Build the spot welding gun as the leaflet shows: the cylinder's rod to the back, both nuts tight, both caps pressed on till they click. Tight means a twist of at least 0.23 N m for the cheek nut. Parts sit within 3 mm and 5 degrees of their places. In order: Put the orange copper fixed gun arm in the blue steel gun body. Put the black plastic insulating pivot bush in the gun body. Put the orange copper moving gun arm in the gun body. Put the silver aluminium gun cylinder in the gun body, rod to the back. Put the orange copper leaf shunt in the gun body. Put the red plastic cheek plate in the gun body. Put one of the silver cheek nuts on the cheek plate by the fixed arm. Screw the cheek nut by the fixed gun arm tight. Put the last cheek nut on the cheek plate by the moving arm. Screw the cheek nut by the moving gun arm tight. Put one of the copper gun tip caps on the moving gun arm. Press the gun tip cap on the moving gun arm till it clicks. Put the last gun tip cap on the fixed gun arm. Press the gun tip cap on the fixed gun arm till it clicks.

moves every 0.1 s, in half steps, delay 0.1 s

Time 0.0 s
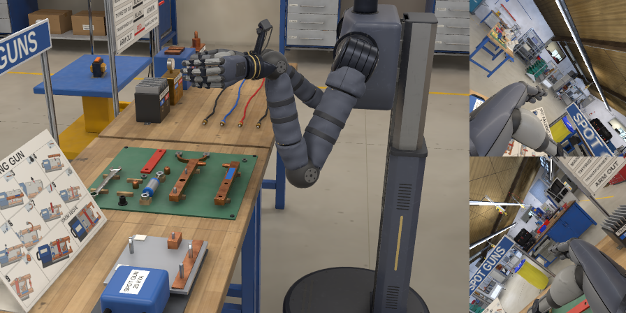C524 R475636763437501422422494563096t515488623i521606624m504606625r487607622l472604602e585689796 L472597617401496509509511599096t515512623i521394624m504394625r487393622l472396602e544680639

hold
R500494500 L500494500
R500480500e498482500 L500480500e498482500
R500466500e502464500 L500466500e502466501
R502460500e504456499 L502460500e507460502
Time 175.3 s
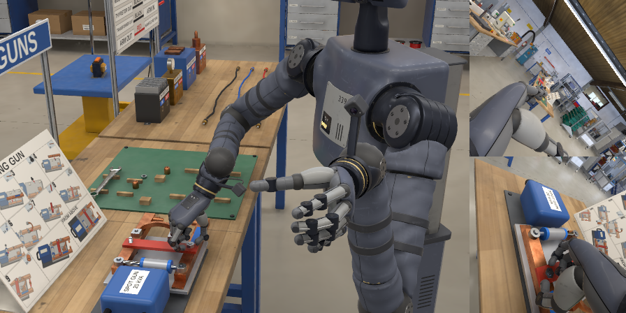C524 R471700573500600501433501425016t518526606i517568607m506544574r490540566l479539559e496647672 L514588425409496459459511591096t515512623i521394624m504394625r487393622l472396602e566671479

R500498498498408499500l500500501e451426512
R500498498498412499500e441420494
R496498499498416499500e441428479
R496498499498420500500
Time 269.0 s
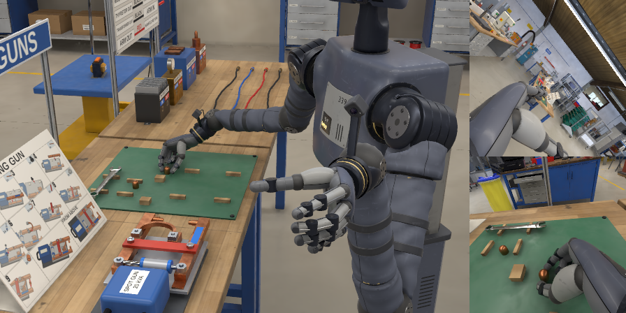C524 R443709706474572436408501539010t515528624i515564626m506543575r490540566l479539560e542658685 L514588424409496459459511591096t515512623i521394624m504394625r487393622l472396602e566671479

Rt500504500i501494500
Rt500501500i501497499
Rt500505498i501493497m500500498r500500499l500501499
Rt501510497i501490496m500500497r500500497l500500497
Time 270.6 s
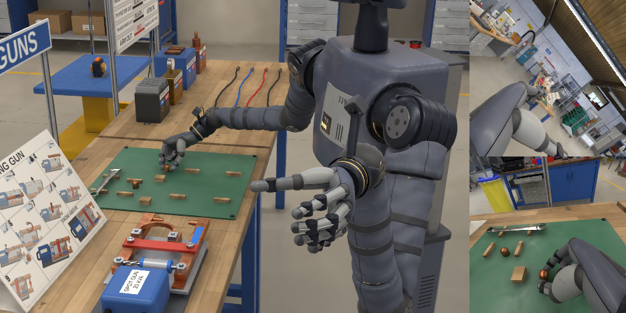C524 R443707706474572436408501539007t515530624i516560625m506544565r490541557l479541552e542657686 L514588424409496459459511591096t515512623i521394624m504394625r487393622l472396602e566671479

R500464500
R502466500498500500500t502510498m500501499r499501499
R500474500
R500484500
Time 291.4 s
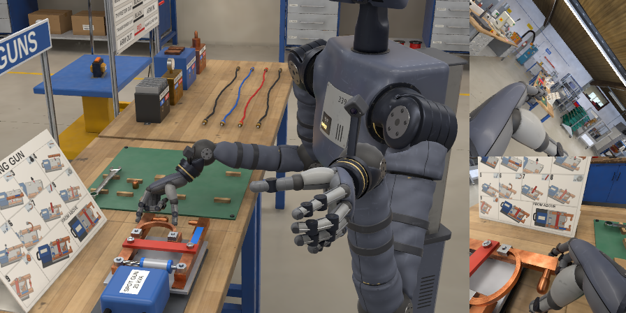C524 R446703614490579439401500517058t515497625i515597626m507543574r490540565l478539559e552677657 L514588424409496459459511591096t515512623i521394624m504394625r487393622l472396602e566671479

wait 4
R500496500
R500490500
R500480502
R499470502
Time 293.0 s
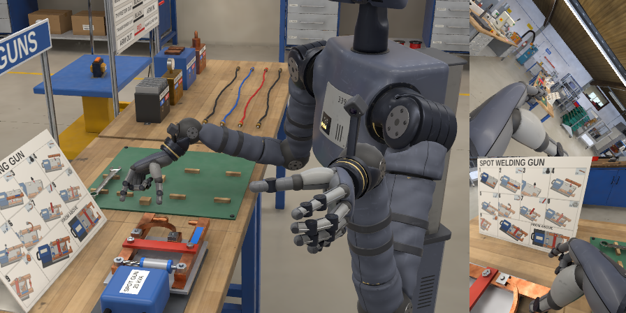C524 R435688616490579439401500517058t515497625i515597626m507543574r490540566l478539559e539676660 L514588424409497459459511591096t515512623i521394624m504394625r487393622l472396602e566671479

hold
hold
R497500515t500507500i500493500
R493500532498500500500t500510500i500490500
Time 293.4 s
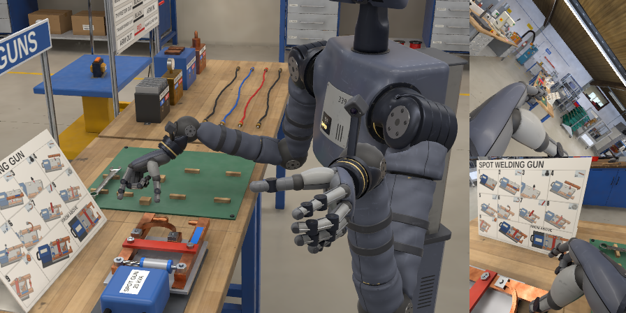C524 R434687616490579439401500517058t515497625i515596626m507543574r490540566l478539559e538676660 L514588424409496459459511591096t515512623i521394624m504394625r487393622l472396602e566671479

R490500560496500501500t500510499i500490499
R485500584494498501500t500509499i500491499
R483502599492498502500t500510500i500490500e499478537
R480504604492500500500t500511500i500488500
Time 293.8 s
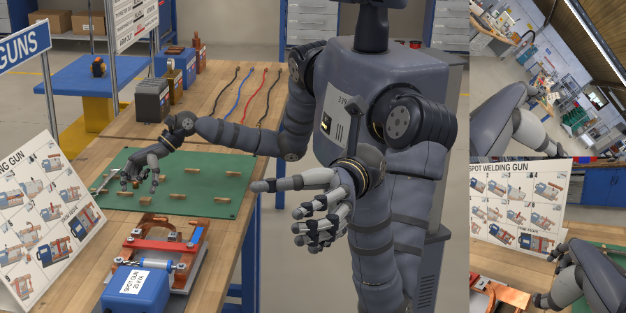C524 R431687634490576436401500516037t515511624i515582625m507543574r490540566l478539559e538671668 L514588424409496459459511591096t515512623i521394624m504394625r487393622l472396602e566671479

R480508606492500500500t500500501i500499500
R480512606494500501500t501508499i501491499m500500499r500500499l501500499
R482518605494500501500t500501500i500497500m499500500r500500501l501500500
R482520603494500501500t500504499r500500501
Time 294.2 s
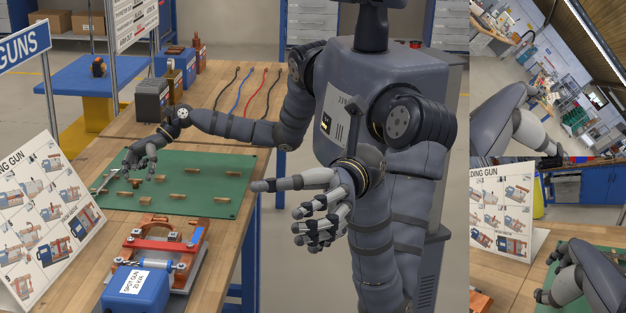C524 R428689654490573432401500516027t515517625i516574625m507543574r490540566l479539559e536668673 L514588424409496459459511591096t515512623i521394624m504394625r487393622l472396602e566671479

R481526601494500501500t500502500i500498500r500500501l500500501
R481530599494500501500t501515497i501486497m500500498r500501498l500500499
R483534592494500501500t500502500i499500500m501500500r500500499l500500501
R485534584494500501500t500505499i500495499r500500499l500500499
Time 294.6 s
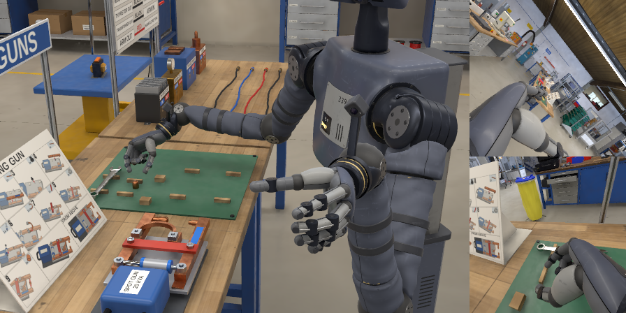C524 R424696678489568428401500515012t516527623i516565624m506543573r490540565l479539559e525662678 L514588424409496459459511591096t515512623i521394624m504394625r487393622l472396602e566671479

R488528562t499494501i499508501m500500501r500500501l500500501
R493520541498500499500
R498510519
hold
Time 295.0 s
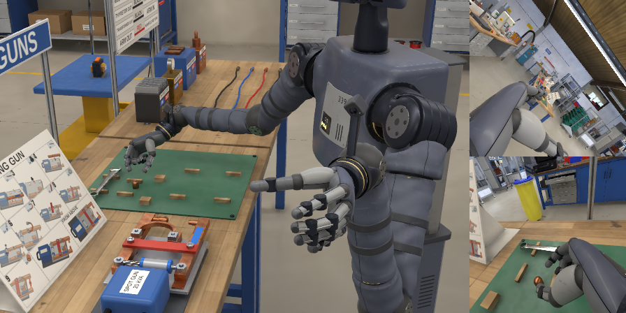C524 R422700688489566426401500515021t515522624i515572625m506543574r490540566l479539560e516657679 L514588424409497459459511591096t515512623i521394624m504394625r487393622l472396602e566671479

hold
R499506496502500500500
R499512494
R497518488
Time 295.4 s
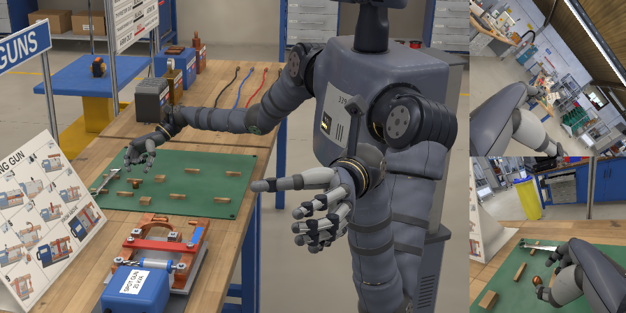C524 R422701687489567426401500515022t515521624i515573625m506543574r490540566l479539560e516657679 L514588424409496459459511591096t515512623i521394624m504394625r487393622l472396602e566671479

R498524484
R498526482502500501500
R498524482
R498522484
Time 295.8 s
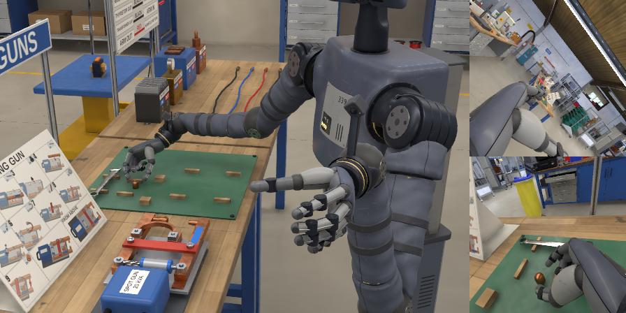C524 R421706684489568427401500515022t515521624i515573625m506543574r490540566l479539560e516659676 L514588424409496459459511591096t515512623i521394624m504394625r487393622l472396602e566671479

R499518488
R498512492
R499508494
hold
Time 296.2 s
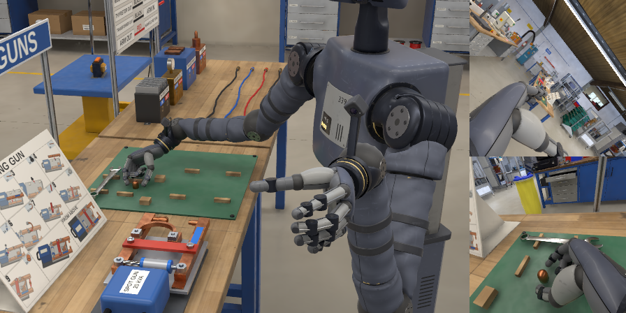C524 R421709681489568427401500515022t515521624i515573625m506543574r490540566l479539560e515660674 L514588424409496459459511591096t515512623i521394624m504394625r487393622l472396602e566671479

hold
Rt500504500i500498500
Ri500497500
Rt500504500
Rt500503500i500497500
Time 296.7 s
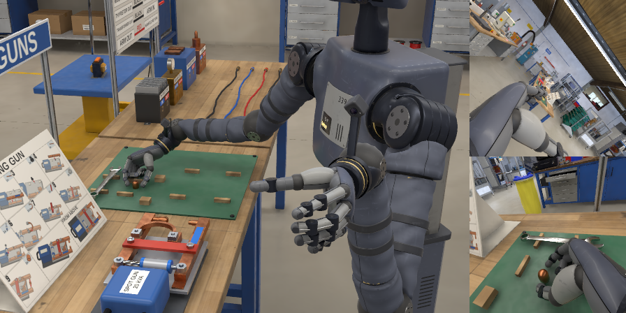C524 R421710681489568427401500515017t515525624i515570625m506543574r490540566l479539560e515660674 L514588424409496459459511591096t515512623i521394624m504394625r487393622l472396602e566671479

Rt500503500i500497500
Ri500497500
Rt500503500i500497500
Rt500503500i500497500
Rt500503500i500497500
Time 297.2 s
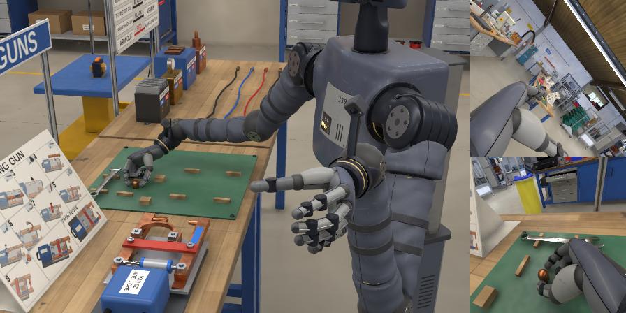C524 R421710681489568427401500515012t515528624i515567625m506543574r490540566l479539560e515660674 L514588424409496459459511591096t515512623i521394624m504394625r487393622l472396602e566671479

Rt500503500i500497500
Rt500503500i500497500
Rt500503500i500496500
Rt500501500
Ri500499500
Rt500505498i500495498m500500499r500500498l500500498
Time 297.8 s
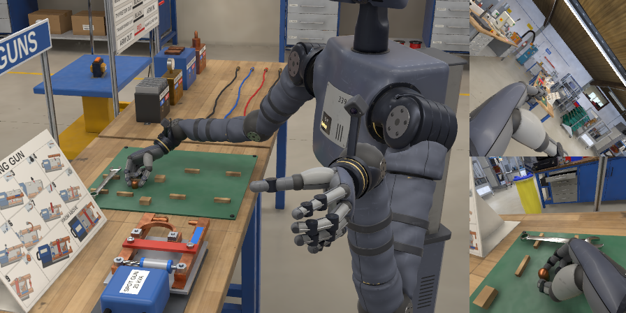C524 R421710681489568427401500515008t515531624i516564626m506543574r490540566l479539560e515660674 L514588424409496459459511591096t515512623i521394624m504394625r487393622l472396602e566671479

Rt501509498i501493498m500500497r500500497
Ri501493498l501500497
Ri501492498m500500497r500500497l501501497
Rt501508498m500500497r500500497
Rt501509498i501491498m500500497l500500498
Rm500500497r500500497l500500498
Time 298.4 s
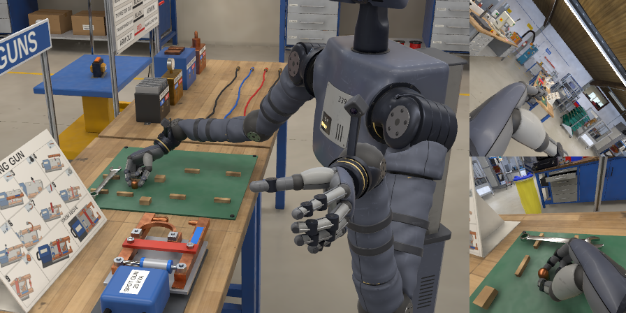C524 R421710681489568427401500515006t515533624i515563625m506543570r490540562l479540556e515660674 L514588424409496459459511591096t515512623i521394624m504394625r487393622l472396602e566671479

R500498500m500500497l500500498
R500496500m500500497r500501497l500501498
R500490500
R500482500t500509497m500500497r500501498l500501498
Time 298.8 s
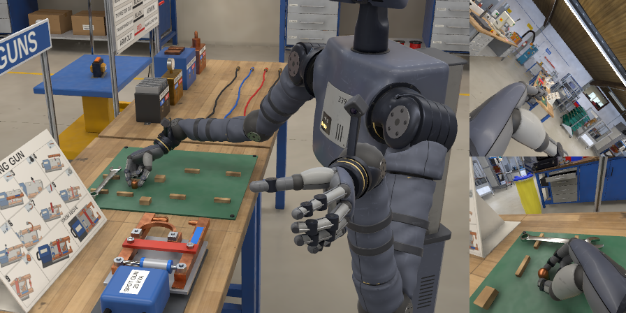C524 R421709681489568427401500515006t515533624i515563625m506543566r490541558l479541553e516660674 L514588424409497459459511591096t515512623i521394624m504394625r487393622l472396602e566671479

R502474500
R502468500
R500466500t501509497m500501499r499501499l500501499
R500466500
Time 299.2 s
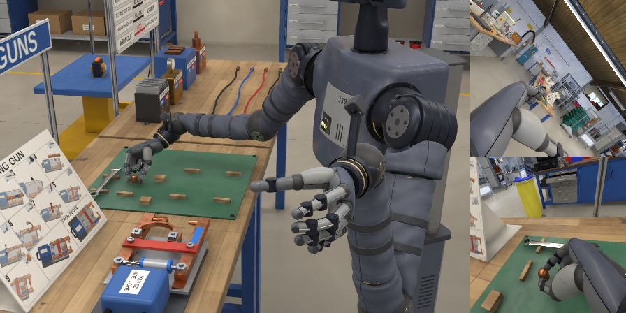C524 R421702681489568427401500515006t515533624i515563625m507544563r490542557l478541551e518660676 L514588424409496459459511591096t515512623i521394624m504394625r487393622l472396602e566671479

R500474500
R500482500
hold
hold
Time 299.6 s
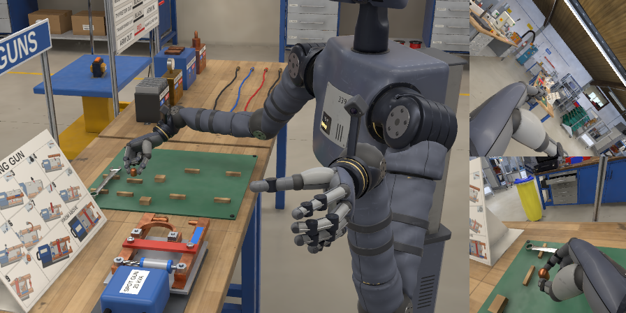C524 R421698681489568427401500515006t515533624i515563625m507544563r490542556l478542551e520660677 L514588424409496459459511591096t515512623i521394624m504394625r487393622l472396602e566671479

hold
R504496493503502495500
R512492481508504492500
R520486464515504486500
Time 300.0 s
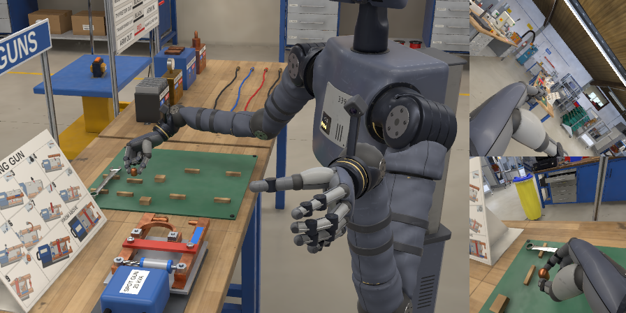C524 R422698679490570429401503516006t515533624i515563625m507544563r490542556l478542551e522660678 L514588424409497459459511591096t515512623i521394624m504394625r487393622l472396602e566671479

R528482452520506481500
R532482443523508478500
R531484441523508474500
R531484441522510472500
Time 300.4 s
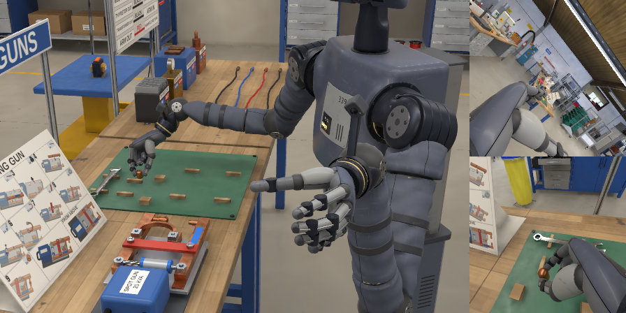C524 R428695670498580441403513522006t515533624i515563625m507544563r490542556l478542551e530660681 L514588424409496459459511591096t515512623i521394624m504394625r487393622l472396602e566671479

R530486444520510471500
R530488444517510469500
R528488444515512470500
R528492446515514468500
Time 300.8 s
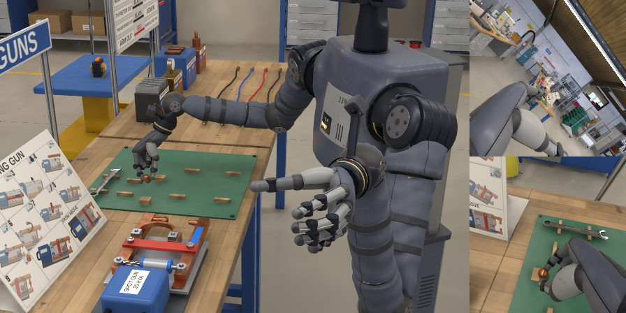C524 R436693656514587453412532534006t515533624i515563625m507544563r490542556l478542551e529656685 L514588424409496459459511591096t515512623i521394624m504394625r487393622l472396602e566671479

R529494448513514468500
R527494450513514468500
R527496450510516467500
R525498451509518467500
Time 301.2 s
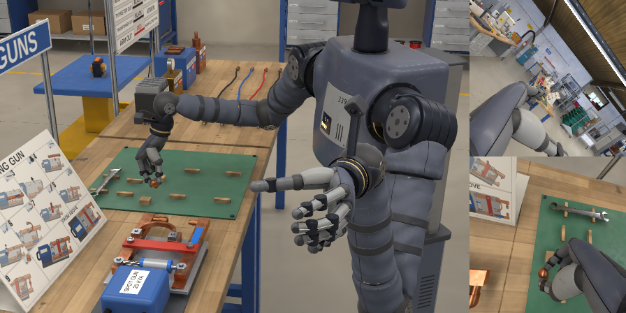C524 R442692645530586459426548548006t515533624i515563625m507544563r490542556l478542551e520655683 L514588424409496459459511591096t515512623i521394624m504394625r487393622l472396602e566671479

R525500451507516468500e454498478
R526500453505516468500e454484488
R526502455505518468500e455478492
R527502457503520468500e456478490
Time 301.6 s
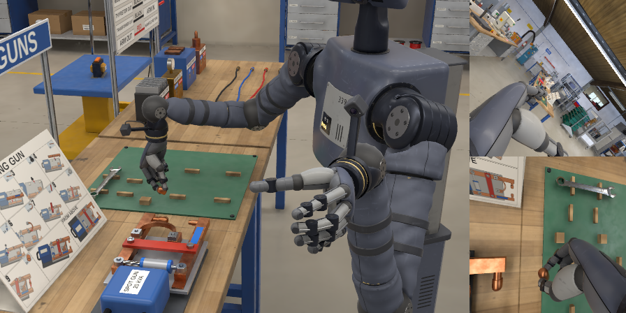C524 R448692635544579458447561559006t515533624i515563625m507544563r490542556l478542551e510652679 L514588424409496459459511591096t515512623i521394624m504394625r487393622l472396602e566671479

R527502457503520468500e460482489
R525500457501520469500e464484486
R525502459501522469500t502508498i502490497m500501500r500501499e468486485
R525504459499522469500e472488486
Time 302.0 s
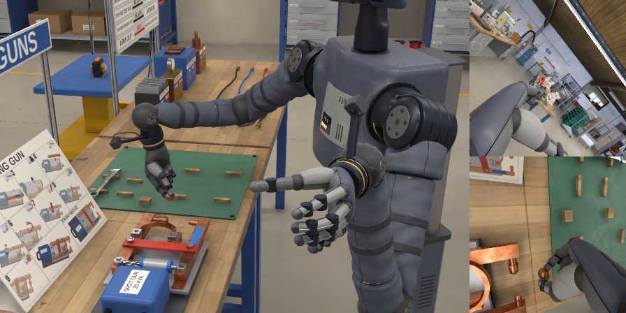C524 R454692626553570452469569565006t515533624i515563625m507544563r490542556l478542551e504650677 L514588424409497459459511591096t515512623i521394624m504394625r487393622l472396602e566671479

R525504459497522470500e476492487
R525504459497522472500e481494488
R526506461497522472500e485498489
R521512468496520476500e489498490
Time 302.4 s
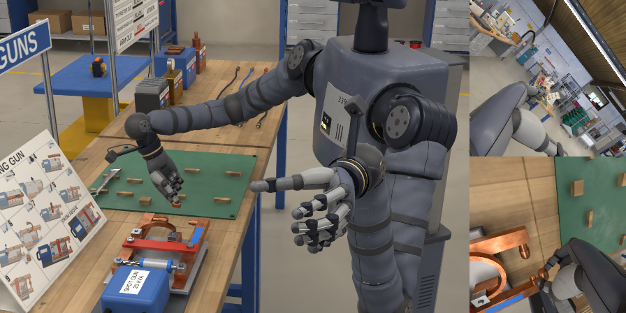C524 R459692617558557442496574568007t516533624i516562625m507545563r490543556l478542551e499648675 L514588424409496459459511591096t515512623i521394624m504394625r487393622l472396602e566671479

R515518478498514482500e493496496
R509524487498508490500e494492499
R505530495499504496500e494492501
R501532498e492490502
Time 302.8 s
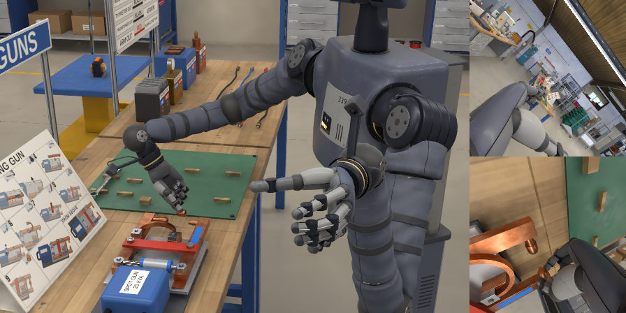C524 R462696612559549435511574566007t516533624i516562625m507545563r490543556l478542551e497647673 L514588424409497459459511591096t515512623i521394624m504394625r487393622l472396602e566671479

R500530500
R499522502
R500514500
R500506500
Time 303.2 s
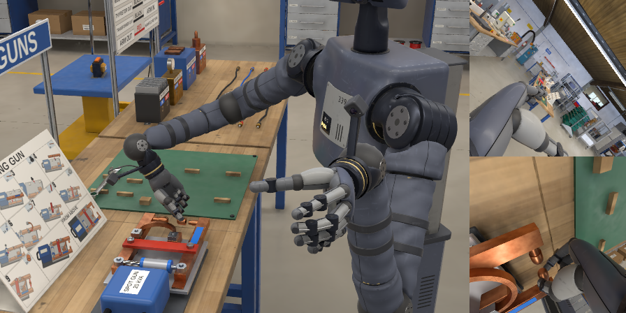C524 R462702612558549435511574566007t516533624i516562625m507545563r490543556l478542551e496646673 L514588424409497459459511591096t515512623i521394624m504394625r487393622l472396602e566671479

hold
hold
R502500500
R504500501
R506498501500500498500
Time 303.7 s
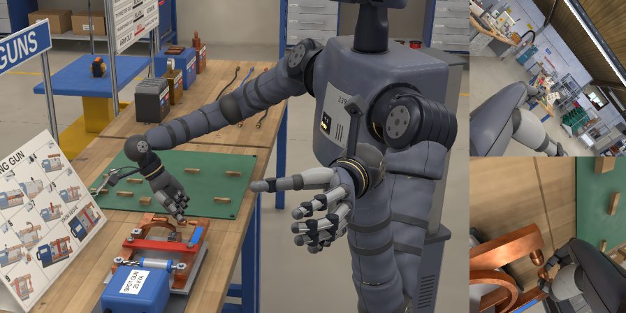C524 R463703612558549435511574566007t516533624i516562625m507545563r490543556l478542551e496646673 L514588424409496459459511591096t515512623i521394624m504394625r487393622l472396602e566671479

R510498500
R510498500t500509498
R510500500
R510500500
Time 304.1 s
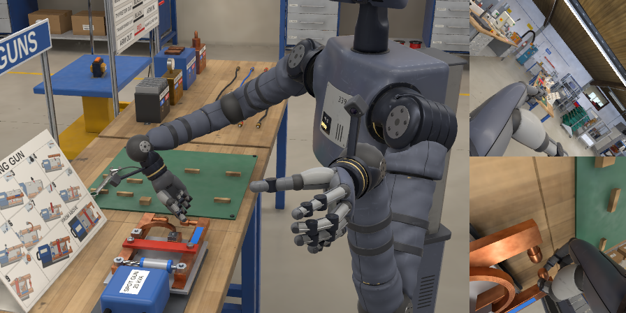C524 R464702612559548435512574566007t516533624i516562625m507545563r490543556l478542551e497646674 L514588424409496459459511591096t515512623i521394624m504394625r487393622l472396602e566671479

R510500498
R508500498
R506500499
hold
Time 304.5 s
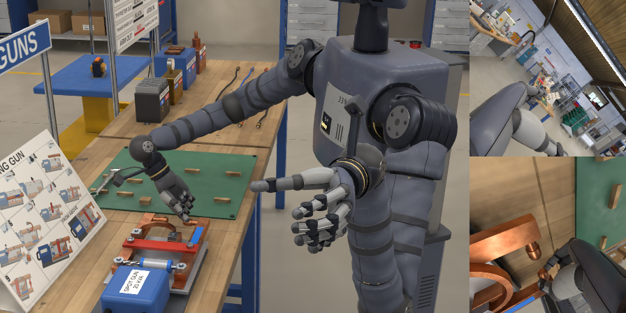C524 R466703612559548435512574566007t515532624i516562625m507545563r490543556l478542551e498646675 L514588424409496459459511591096t515512623i521394624m504394625r487393622l472396602e566671479

hold
Rt500507498i500493498
Rt500502499i500498499
Rt500499500i500501500
Rt500498500i500502500
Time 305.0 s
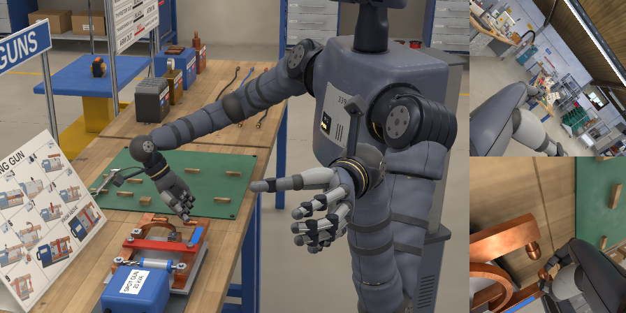C524 R466703612559548435512574566010t515530624i516564625m507545563r490543556l478542551e498646675 L514588424409497459459511591096t515512623i521394624m504394625r487393622l472396602e566671479

Rt500497500i500503500
Rt500496500i500504500
Rt500492500i500507500m500498503r500498504l501498503
Rm500498507r500499504l500499503
Rm500499508r500498507l500499504
Rm500500506l500499502
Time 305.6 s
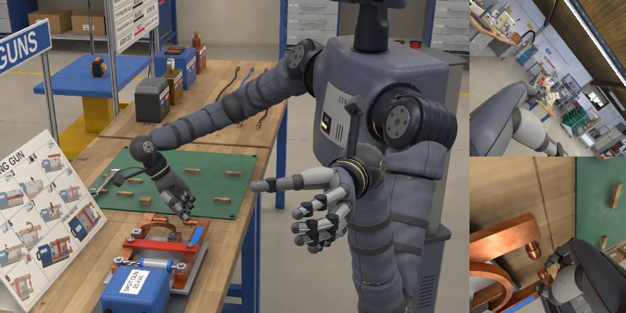C524 R466703612559548435512574566019t515523624i516571625m507543567r490541559l478541554e498646675 L514588424409496459459511591096t515512623i521394624m504394625r487393622l472396602e566671479

Rm500500505r500500504l501497504
R497496503r500500502l501498503
R494490508i499500500r500500502l501499503
R491484513r500500502
